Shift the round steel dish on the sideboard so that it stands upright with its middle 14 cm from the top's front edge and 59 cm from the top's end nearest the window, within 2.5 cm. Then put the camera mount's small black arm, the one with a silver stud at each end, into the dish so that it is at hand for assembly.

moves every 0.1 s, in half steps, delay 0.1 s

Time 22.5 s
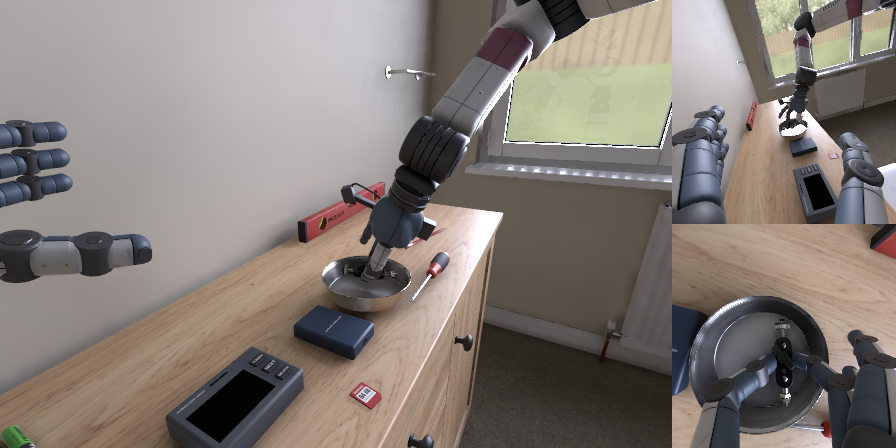C520 R511570384466590528525480595013t500484643i523578645m500514646r477577645e582466400 L451515310564507576572529437126t500576645i523426647m500426647r477426647e452461216

R500510500t500501500m500499500
Rt500498500m500501500
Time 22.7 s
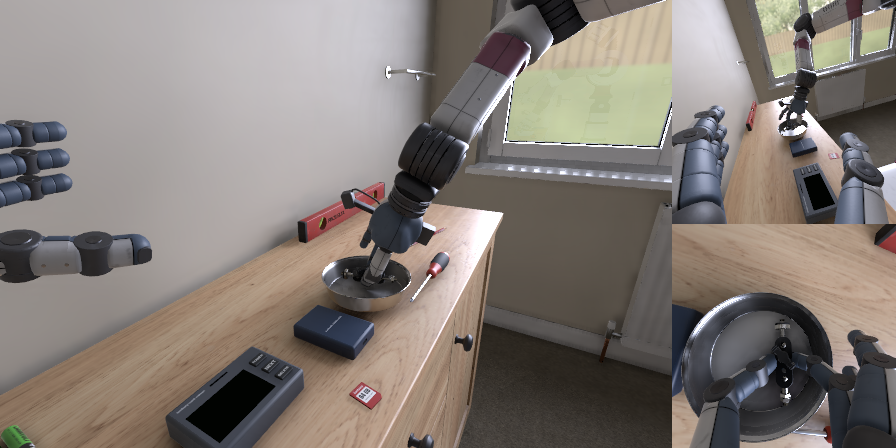C520 R511571384466590528525480595014t500484644i523578645m500515646r477577645e582467400 L451515310564507576572529437126t500576645i523426647m500426647r477426647e452461216

Rt500497500m500502500
Rt500496500m500502499
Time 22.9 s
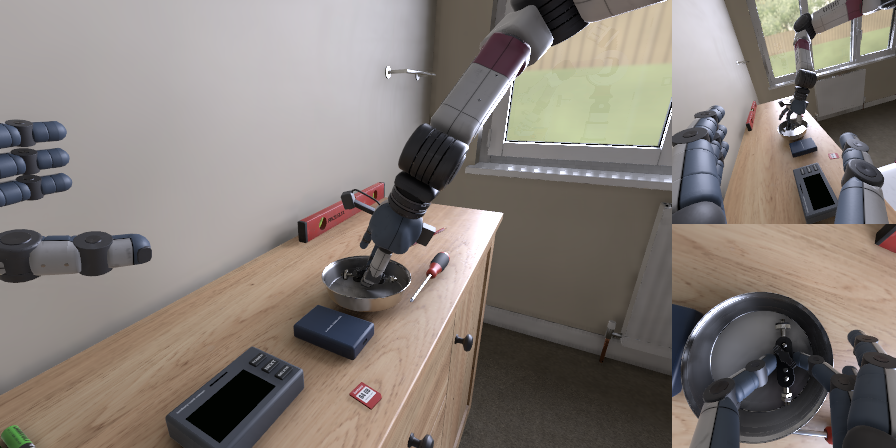C520 R511571384466590528525480595017t500483643i523578645m500517647r477577645e582467400 L451515310564507576572529437126t500576645i523426647m500426647r477426647e452461216

Rt500495500m500502499
hold
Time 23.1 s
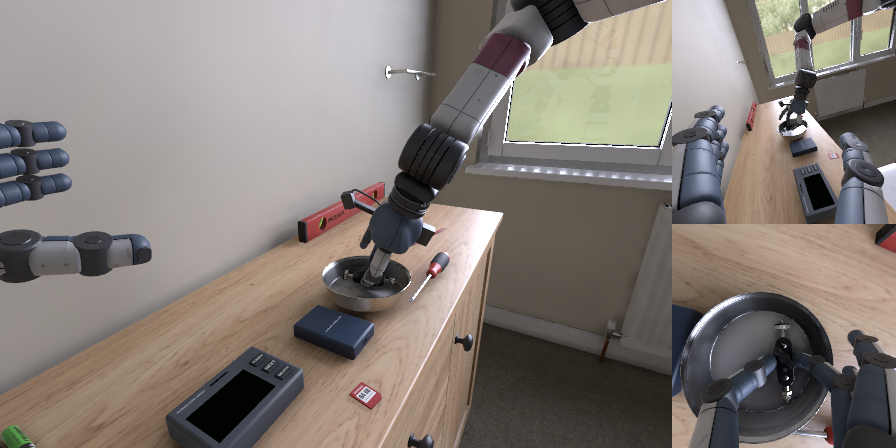C520 R511571384466590528525480595020t500481643i523578645m500518646r477577645e582467400 L451515310564507576572529437126t500576645i523426647m500426647r477426647e452461216

Rt500495501
hold
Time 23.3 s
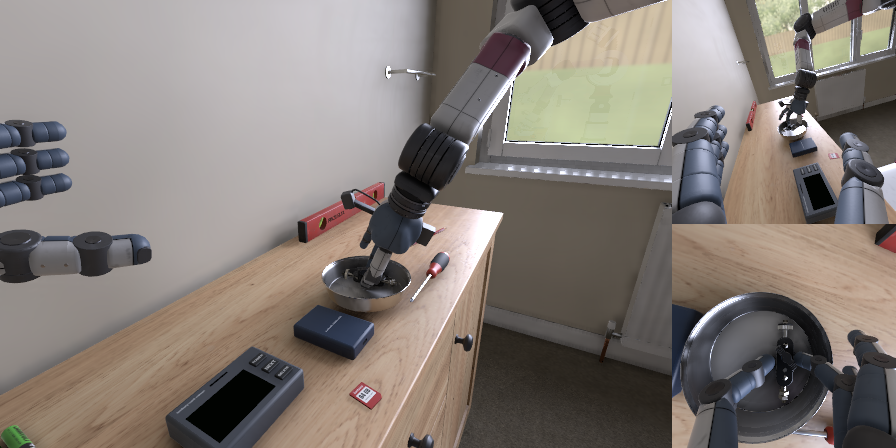C520 R511571384466590528525480595022t500480643i523578645m500519646r477577645e582467400 L451515310564507576572529437126t500576645i523426647m500426647r477426647e452461216

Rt500496501
hold
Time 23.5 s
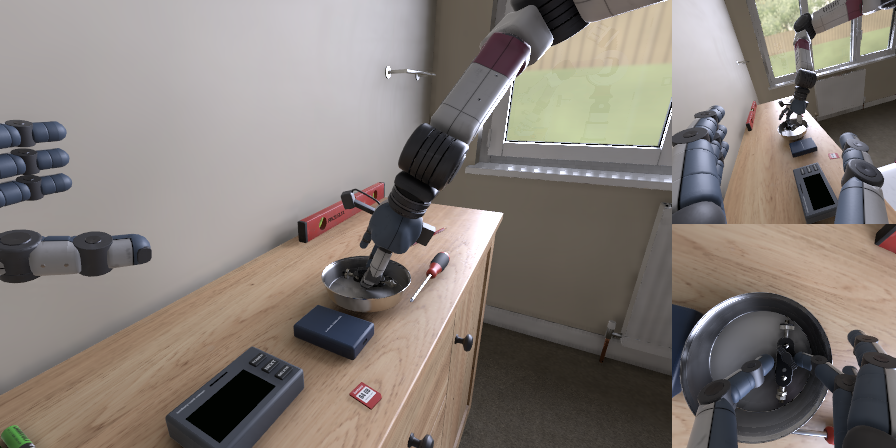C520 R511571384466590528525480595023t500479643i523578645m500519646r477577645e582467400 L451515310564507576572529437126t500576645i523426647m500426647r477426647e452461216

R500496500t500492501i500512494m500504500r500512493
R500486500t500491502i500514492m500505501r500517490
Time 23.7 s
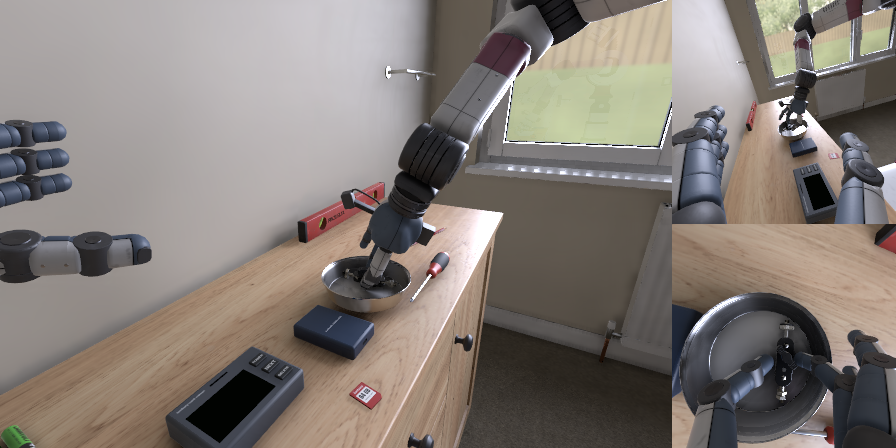C520 R512571384466590528525480595025t500477644i523580644m500520646r477579645e582467400 L451515310564507576572529437126t500576645i523426647m500426647r477426647e452461216

R500468500t500494502i500514492r500517489
R500448500t500499501i500513491r500513491
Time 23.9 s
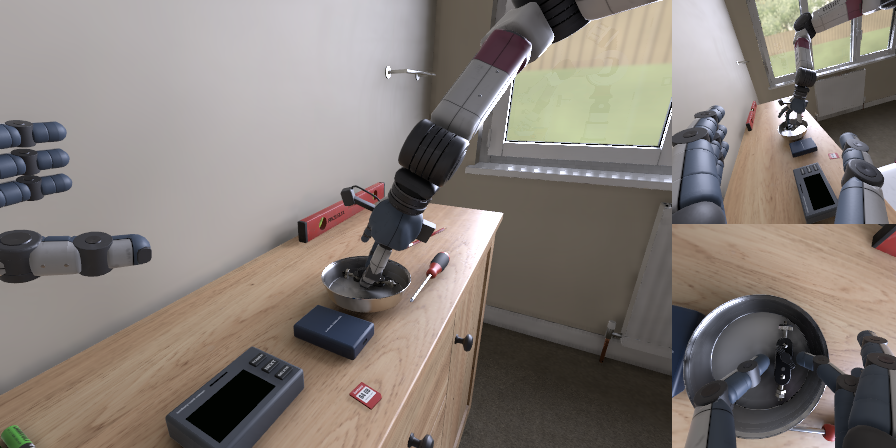C520 R511568384466590528525480595034t500472645i523590639m500523646r477591638e583465401 L451515310564507576572529437126t500576645i523426647m500426647r477426647e452461216

R504428498t500493500i500510493m500510500r500509493
R512410491494500501500t500489500i500509493m500514500r500507494e550454508
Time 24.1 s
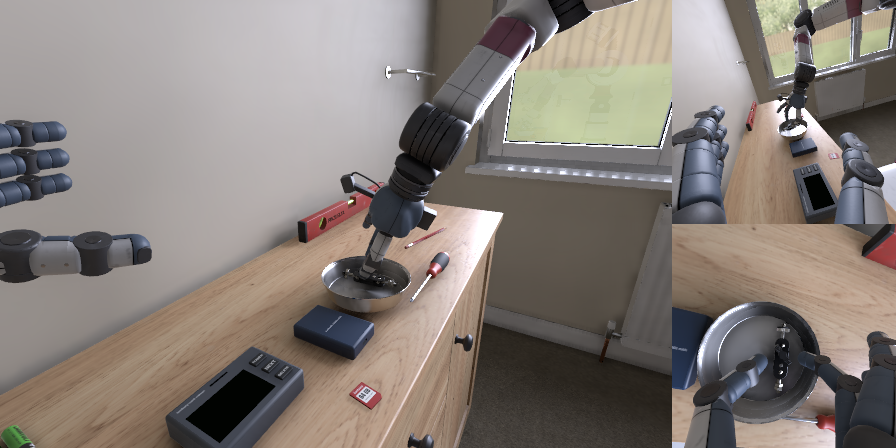C520 R512560384466590528525480595036t500471645i523597634m500525647r477597633e586460401 L451515310564507576572529437126t500576645i523426647m500426647r477426647e452461216

R522406484490500503500m500513500r500504497
R533412477488500503500r500503498
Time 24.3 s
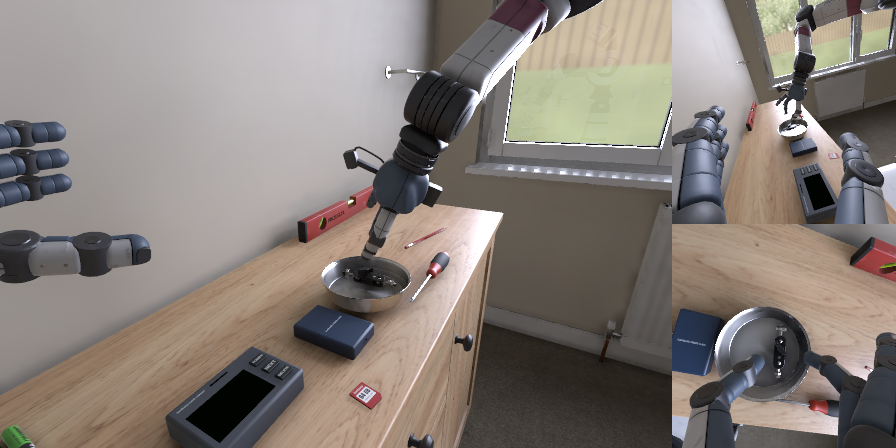C520 R514550382465590525525483595053t500464645i523601631m500535647r477601630e593456402 L451515310564507576572529437126t500576645i523426647m500426647r477426647e452461216

R535426474486500502500
R534440475488500503500i500501499
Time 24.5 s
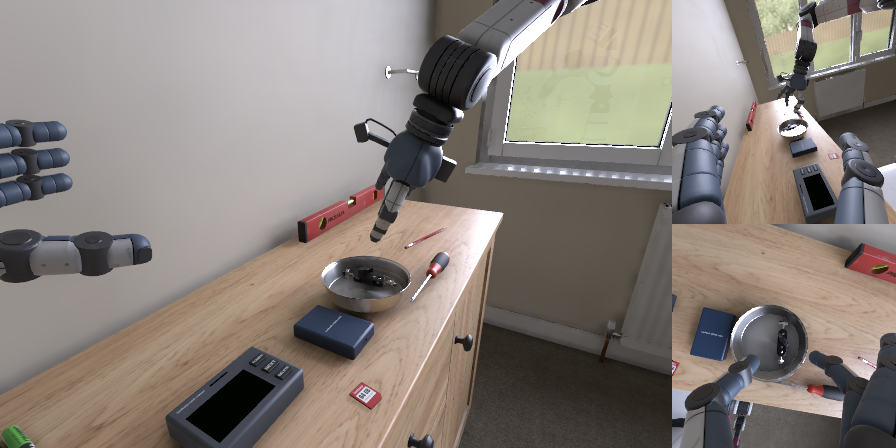C520 R519540379464591520525489596059t500461645i523602630m500538647r477602629e600452402 L451515310564507576572529437126t500576645i523426647m500426647r477426647e452461216

R527454481492500501500
R519466485494500501500
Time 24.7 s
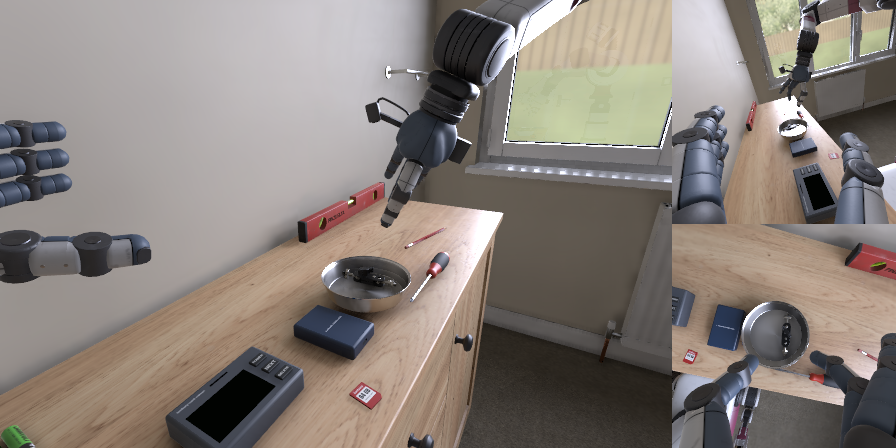C520 R521537377463591518525492596059t500461645i523602629m500538647r477602629e606451402 L452515310564507576572529437126t500576645i523426647m500426647r477426647e452461216

R510480490
R505492496498500499500
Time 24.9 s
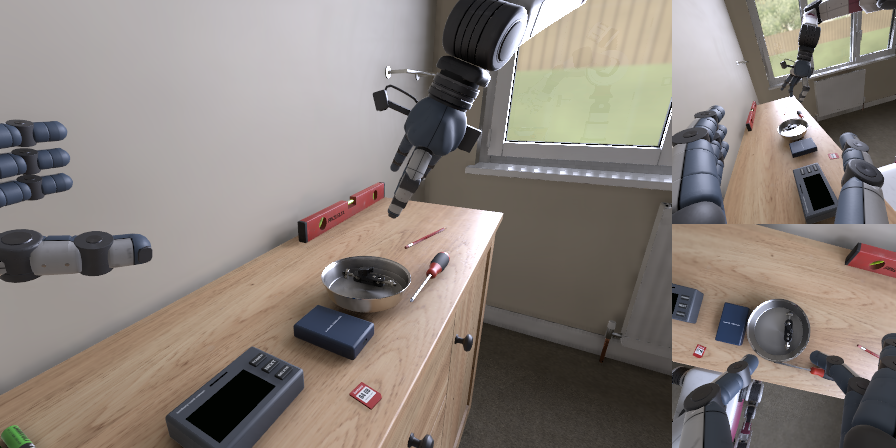C520 R522534376463591517525493596059t500461645i523602629m500538647r477602629e608450402 L451515310564507576572529437126t500576645i523426647m500426647r477426647e452461216

hold
hold
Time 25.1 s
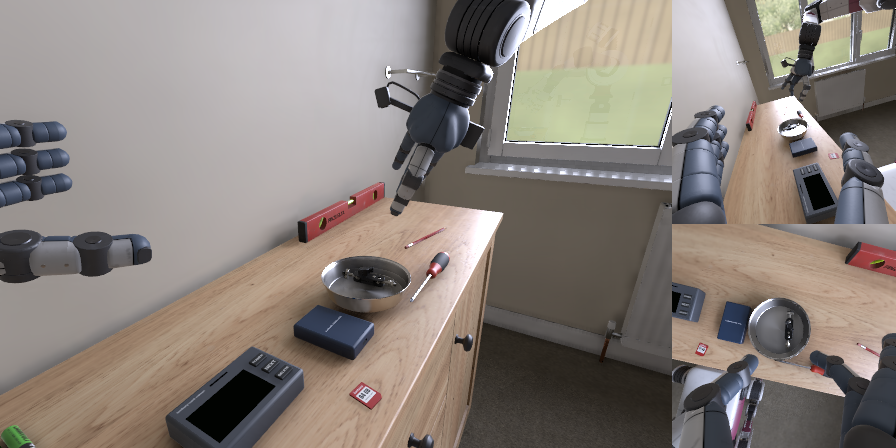C520 R523534376464592516525493596059t500461645i523602629m500538647r477602629e609450402 L451515310564507576572529437126t500576645i523426647m500426647r477426647e452461216

hold
hold
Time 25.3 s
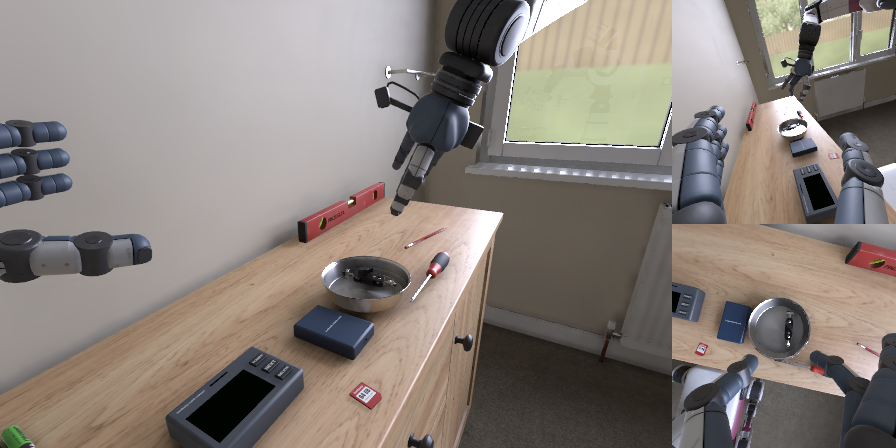C520 R523534376464592516525493596059t500461645i523602629m500538647r477602629e609450402 L451515310564507576572529437126t500576645i523426647m500426647r477426647e452461216

hold
hold
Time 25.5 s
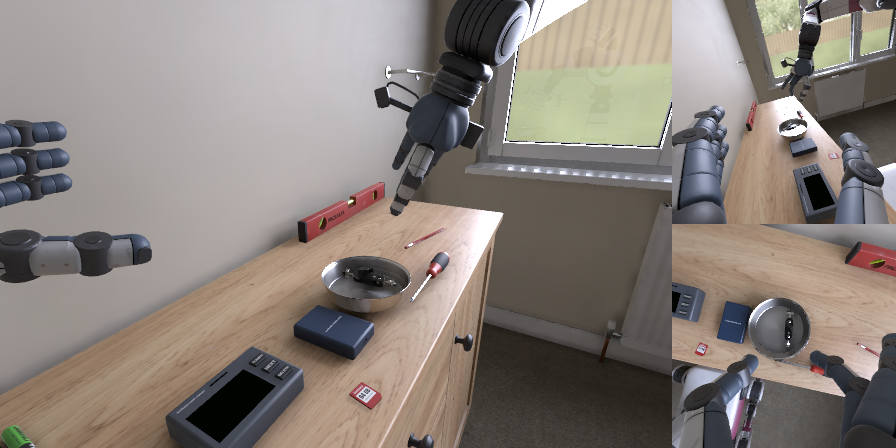C520 R523534376464592516525493596059t500461645i523602629m500538647r477602629e608450402 L451515310564507576572529437126t500576645i523426647m500426647r477426647e452461216

hold
hold
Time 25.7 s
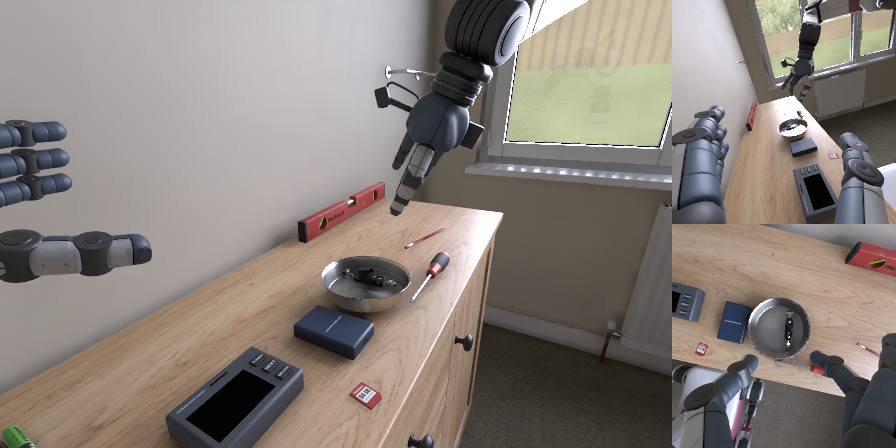C520 R523534376464592516525493596059t500461645i523602629m500538647r477602629e608450402 L451515310564507576572529437126t500576645i523426647m500426647r477426647e452461216

hold
hold
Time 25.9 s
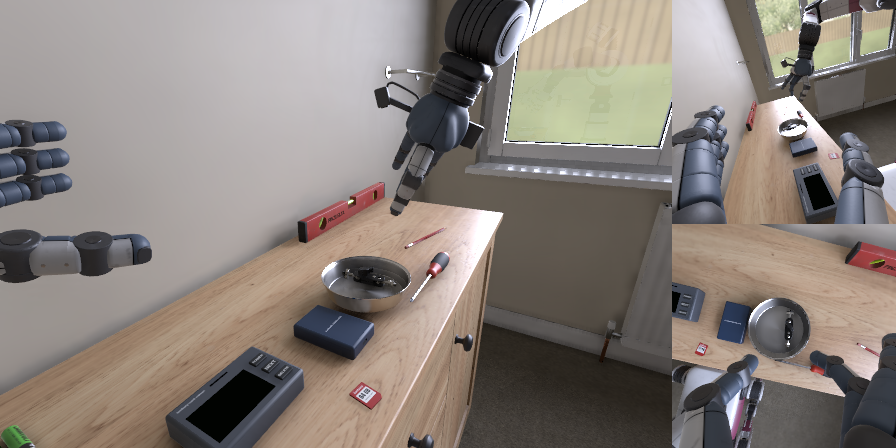C520 R523534376464592516525493596059t500461645i523602629m500538647r477602629e608450402 L451515310564507576572529437126t500576645i523426647m500426647r477426647e452461216

done
